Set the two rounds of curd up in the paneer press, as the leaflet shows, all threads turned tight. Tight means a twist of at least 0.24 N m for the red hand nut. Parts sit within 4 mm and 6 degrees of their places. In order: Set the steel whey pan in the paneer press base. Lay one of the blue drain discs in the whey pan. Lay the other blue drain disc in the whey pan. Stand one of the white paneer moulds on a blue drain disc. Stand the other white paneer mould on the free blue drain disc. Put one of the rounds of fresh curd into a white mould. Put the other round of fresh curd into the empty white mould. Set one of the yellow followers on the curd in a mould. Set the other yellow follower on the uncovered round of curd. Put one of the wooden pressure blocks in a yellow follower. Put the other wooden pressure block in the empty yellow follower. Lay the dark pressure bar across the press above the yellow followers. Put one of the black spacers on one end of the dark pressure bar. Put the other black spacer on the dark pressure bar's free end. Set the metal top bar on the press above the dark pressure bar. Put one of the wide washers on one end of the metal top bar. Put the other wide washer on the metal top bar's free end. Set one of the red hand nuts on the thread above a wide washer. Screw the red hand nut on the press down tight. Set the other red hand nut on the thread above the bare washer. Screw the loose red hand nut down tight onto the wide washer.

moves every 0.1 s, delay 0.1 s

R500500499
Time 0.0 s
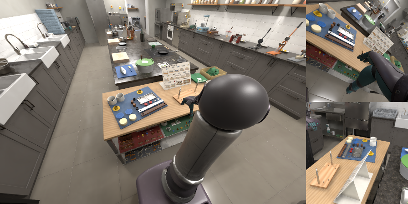C544 R557635368500600500468500595096t515488623i521606624m504606625r487607622l472604602e532534281 E482544

Rt500499499i500502499
Rt500492497i500509496m500505498r500503499
Rt498485492i500514492m500514492r500510495l499505497
Rt499481488i500521487m500516489r500513491l499511492
Rt499484487i500518485m500514488r500519485l498517485
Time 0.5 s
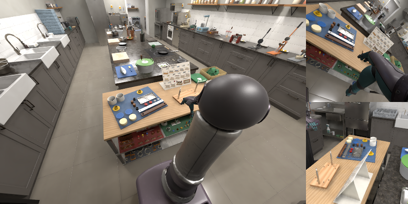C544 R557635368500600500468500595096t515480620i521612622m504612622r487611620l472606601e532534281 E482544

Rm500512490r500514489l499513488
Rt501496495i500506493r500509492
Ri500502497l499505494
Rt501501500i500498501m500499501r500499501l500501498
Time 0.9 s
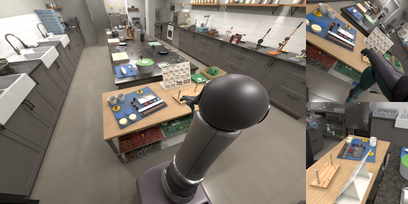C544 R557635368500600500468500595096t514464607i521629608m504629609r487629606l470622587e532534281 E482544

R500498500t500508508i500486511m500488510r500489510l502489511
R498495500t500512510i500489510l502491510
R491494502i500488509m500487509r500488509l502491508
R480495505t500508505m500494504r500494504l501496504
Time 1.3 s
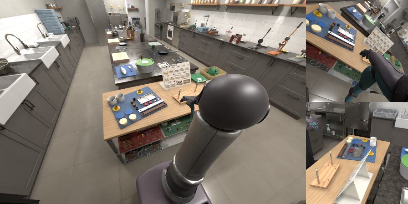C544 R557635368500600500468500595096t515471613i521620616m504621616r487622613l471616594e532534281 E482544

R465497510500499500500m500496503r500496503
R450497514i500498501m501500500r500498501
R440497517500498500500t500503501i500493502m500496501
R434497518t500495497i501500500m500499500
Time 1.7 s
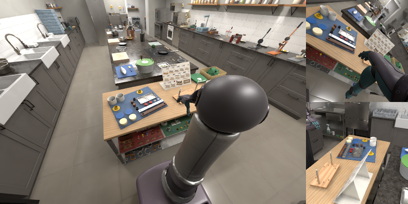C544 R548634371500600500467500595096t515479619i521613620m504614621r487615617l472611597e530533280 E482544

R431497519501498500500t500501500i500501500
R431497519501498500500t500515505i500495502m500497501
R430496520501498500500t500503501i500501499m500501500
R430496520500498500500t500504501i500498500m500499500
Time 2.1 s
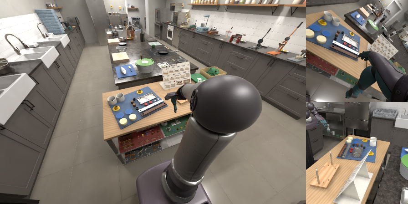C544 R527633377500600500466500594096t515483620i521610621m504612621r487614617l472611597e528533280 E482544

R430496520500497501500t500493497i500505498m500502499
R430497519
R431497519501498501500
R431496519501498500500m500501500
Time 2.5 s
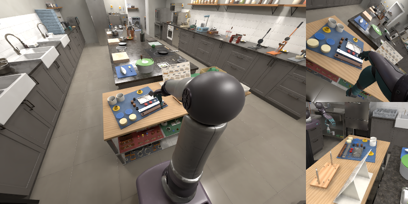C544 R505632384500600499463501593096t515482619i521613620m504613621r487614617l472611597e525534285 E482544

R430496519501498500500
R431496519501498500500
R433497519
R438498517501498501500
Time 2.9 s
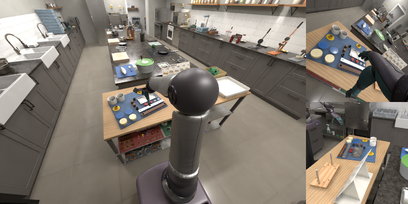C544 R485631389500600500461501592096t515480618i521613620m504614621r487614617l472611597e518536292 E482544

R449500514
R463501509
R478502505
R490501502
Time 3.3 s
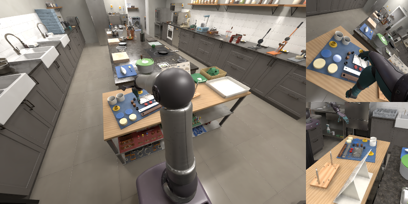C544 R465631395500600500459500591096t515480618i521613620m504614621r487614617l472611597e511539298 E482544

R497500501500500500500
hold
hold
hold
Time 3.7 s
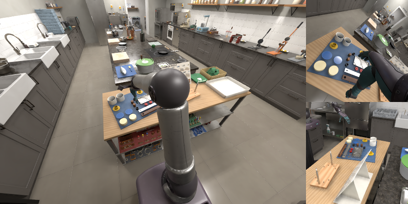C544 R462632396500600500459500591096t515480618i521613620m504614621r487614617l472611597e509540300 E482544

hold
hold
R502499499
R503499498
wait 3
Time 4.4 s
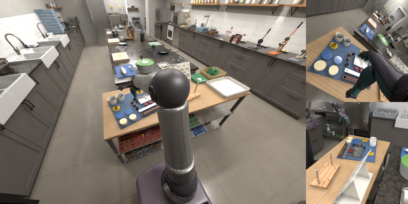C544 R462632396500600500459500591096t515480618i521613620m504614621r487614617l472611597e509540300 E482544

hold
B502498500
B507492501
B514483501
B521474502
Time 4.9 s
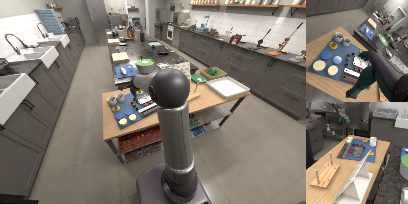C544 R463631396500600500459500591096t515480618i521613620m504614621r487614617l472611597e509540300 E482544

B527466502
B532460503
R501499500 B536454503
B540451504
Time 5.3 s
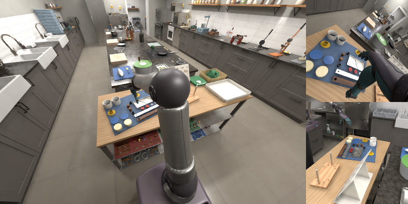C544 R463631396500600500460500591096t515480618i521613620m504614621r487614617l472611597e508540297 E482544

B542448504
B543447504
B542447504
B541449504
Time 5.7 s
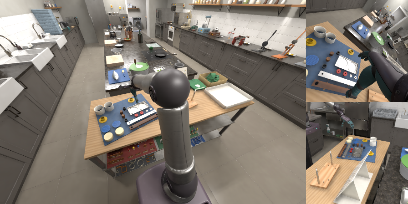C544 R463631396500600500459500591096t515480618i521613620m504614621r487614617l472611597e507540296 E482544

B539453504
B535457503
B530463502
B524470502
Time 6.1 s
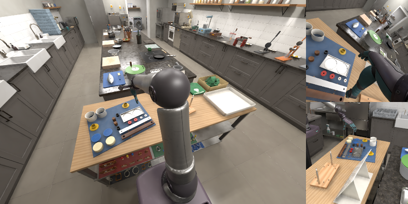C544 R462632395500600500459500591096t515480618i521613620m504614621r487614617l472611597e509540299 E482544

B518478502
B511486501
B505494501
hold
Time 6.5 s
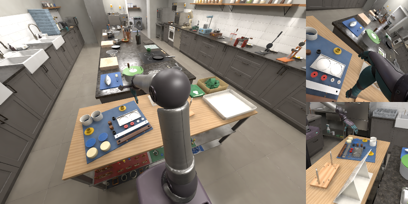C545 R462631395500600500459500591096t515480618i521613620m504614621r487614617l472611597e508540298 E482544

hold
hold
hold
hold
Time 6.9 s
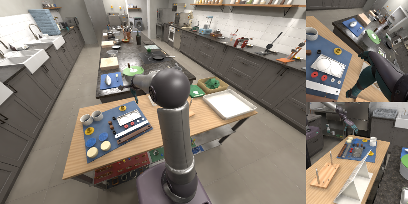C544 R463631396500600500459500591096t515480618i521613620m504614621r487614617l472611597e509540299 E482544

hold
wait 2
R501502499e500504501
R501508499e500509501
R501516499e500517501
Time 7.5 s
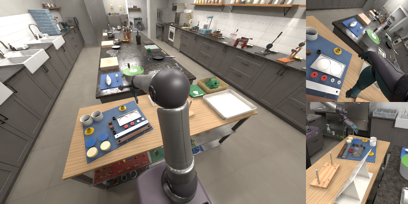C544 R462631396500600500459500591096t515480618i521613620m504614621r487614617l472611597e509540299 E482544

R501524499e499523501
R501531499e499528502
R501533499e498530503
R501532500e499530502
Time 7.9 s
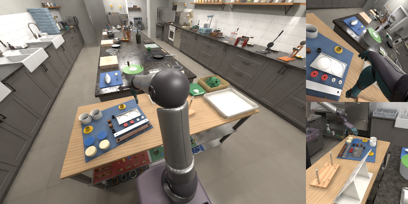C544 R462632396500600500459500591096t515480618i521613620m504614621r487614617l472611597e509540300 E482544

R502529500e500529501
R502528499e500529501
R502527499e500528500
R501526499e500528500
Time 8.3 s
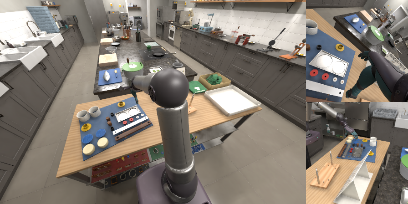C544 R463633396500600500459500591096t515480618i521613620m504614621r487614617l472611597e509539300 E482544

R501526499e500528500
R501527499e500528500
R501527499e500528500
R501527499e500528500
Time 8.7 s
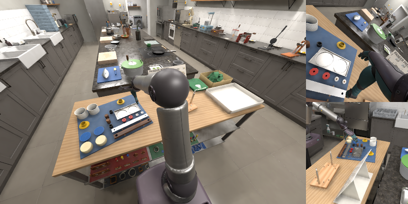C544 R463633396500600500459500591096t515480618i521613620m504614621r487614617l472611597e509539300 E482544

R501527499e500528501
R501526499e500528500
R501525499e500528500
R501521500e500527498
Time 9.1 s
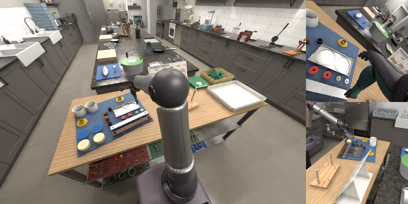C544 R463633396500600500459500591096t515480618i521613620m504614621r487614617l472611597e509539300 E482544

R501515500e500521498
hold
hold
hold
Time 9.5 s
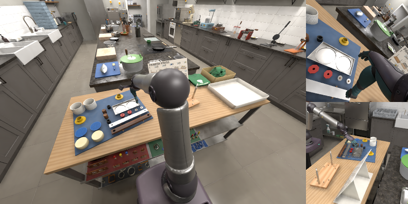C544 R462631396500600500459500591096t515480618i521613620m504614621r487614617l472611597e509540299 E482544

hold
E505501
E526505
E552511
E570515
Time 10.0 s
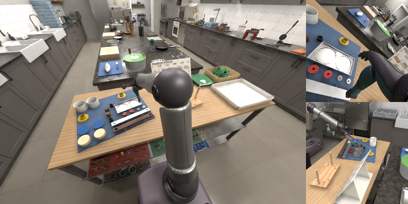C545 R471631398500600500464500593096t515480618i521613620m504614621r487614617l472611597e512540299 E485545

R501499499 E567514
hold
hold
hold
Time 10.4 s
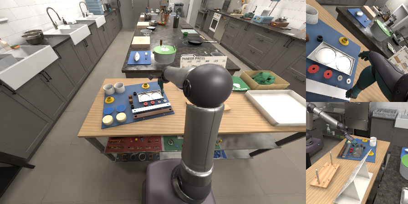C548 R515630400500600500489500599096t515480618i521613620m504614621r487614617l472611597e530539294 E499548

hold
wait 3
R501494499
R500489499
R494487502
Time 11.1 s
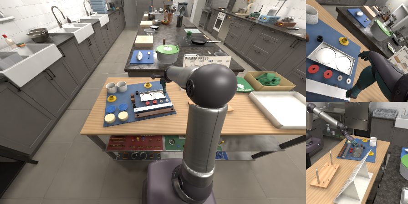C548 R517630399500600500490500600096t515480618i521613620m504614621r487614617l472611597e531538293 E500548

R486491506
R475506512
R466521517
R460536519
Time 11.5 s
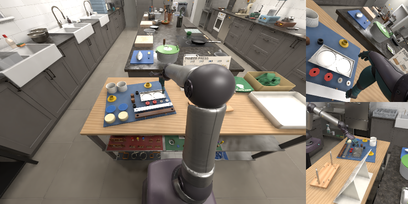C548 R514627401500600500490500600096t515480618i521613620m504614621r487614617l472611597e529539294 E500548

R458544520
R462547518
R468546515
R478538510501501500500
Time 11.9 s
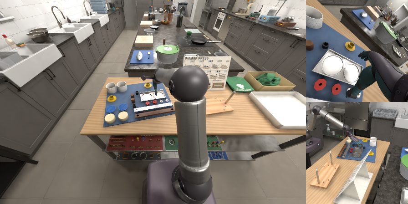C548 R501640407500600499490501600096t515480618i521613620m504614621r487614617l472611597e521546304 E500548

R487528505
R495516502
R499508500
hold
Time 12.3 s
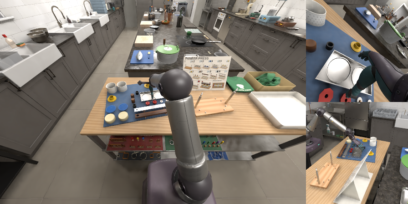C548 R495650410500600500491500600096t515480618i521613620m504614621r487614617l472611597e515551309 E500548

hold
hold
hold
R501504499
R501509499
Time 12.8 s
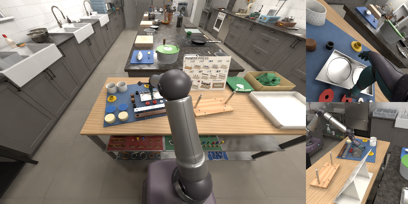C548 R495651410500600500491500600096t515480618i521613620m504614621r487614617l472611597e515551310 E500548

R501517499
R501522499501499501500
R501522499
R501518498t500503502i500495503m500495503r500495503l500495503
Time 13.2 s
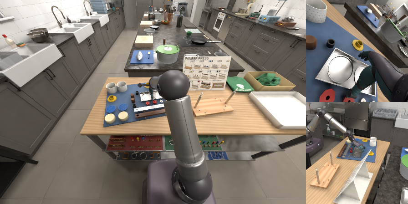C548 R495655410500600500491500600096t515480618i521613620m504614621r487614617l472611597e514553312 E500548

R501512498501500500500
R501507498t500504503i500494503m500495503r500495503l500495504
Rt500504502i500494502m500495502r500500499l500496503
R501502498t501500499i500499500m500495501r500501499
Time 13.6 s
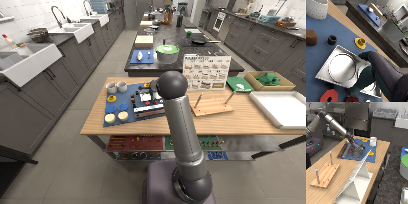C548 R495660410500600501490498600096t514482620i521609622m504609624r488611620l472607600e514555313 E500548

R501503498t501510503i500496502m500498501r500498501l500497502
R501502498500501500500t501529506i499486504m500493501r500498501
R501501499t501546504i499475505m500487501r500494502
Rt502551502i499471505m500485501r500492502
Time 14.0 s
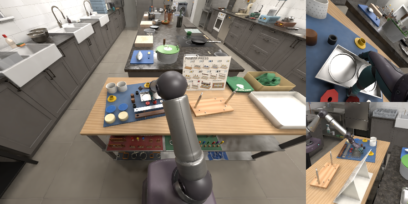C548 R495661410500600502490498600096t515484621i521609623m504608625r488611620l472603603e513555314 E500548

R501501500500500500500m500484501
Rm500483501
R501500499i499471505
hold
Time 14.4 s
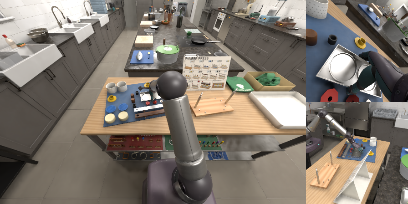C548 R495661410500600501490499600096t515487622i521608623m504609624r487611619l472602603e514555314 E500548

R501499500
R501498500
R501495500
R500492500t500548501
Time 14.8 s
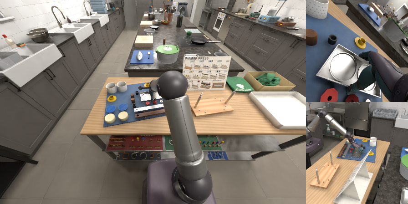C548 R495660410500600500490500600096t515486622i521609622m504610624r487612619l472602603e514555314 E500548

R500492499
hold
R501495499t497547501m501481502r502491503
hold
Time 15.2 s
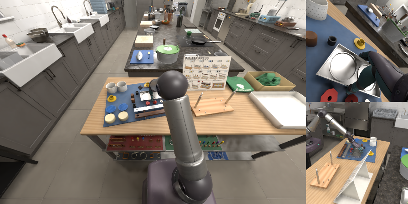C548 R495659410500600501491499600096t517487622i521609622m504610624r487611619l472602603e514554312 E500548

R501497500
hold
Rt497547501i500469506r501489503
hold
R501496499
R501492499t496546501
R503485498
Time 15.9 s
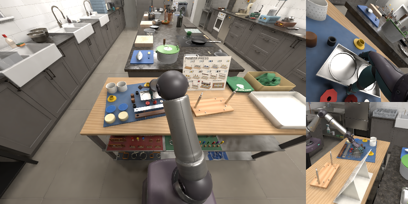C548 R495658410500600502491498600096t516487622i521610622m504610624r488612619l472602603e514554312 E500548

R507477497
R516470495
R527466493
R537465490
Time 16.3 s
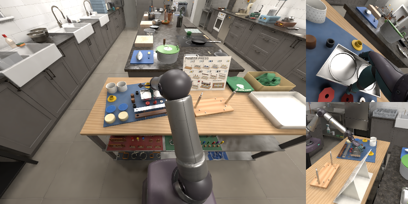C548 R496653410500600502491498600096t515487622i521610622m504610624r488612619l472602603e516551310 E500548

R544468488
R548470487
R550472487
R551473487499499500500t496545501i499468506
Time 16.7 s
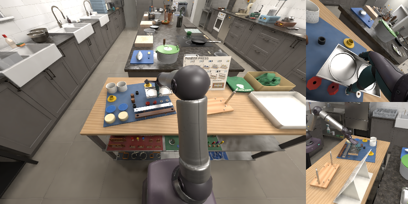C548 R509643407500600502491498600096t515487622i521610622m504610624r488612619l472602603e526545304 E500548

R552474486
R552474486
R552474486
R551474486
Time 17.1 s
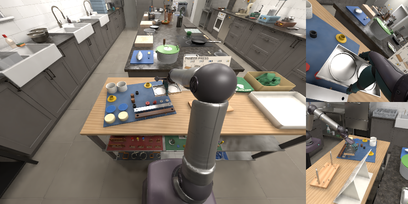C548 R525635403500600501490499599096t514487622i521610622m504610624r488612619l472602603e536540298 E500548

R551474487
R551473486
R551474486
R551473486
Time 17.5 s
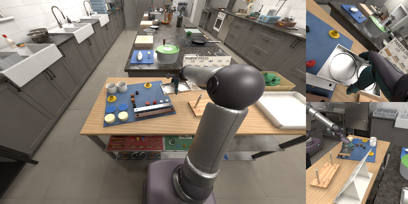C548 R539628399500600501490499599096t514487622i521610622m504610624r488612619l472602603e544538291 E500548

R551474486
R551474487t497544501i499467505m500480502
R551474486
R551474487
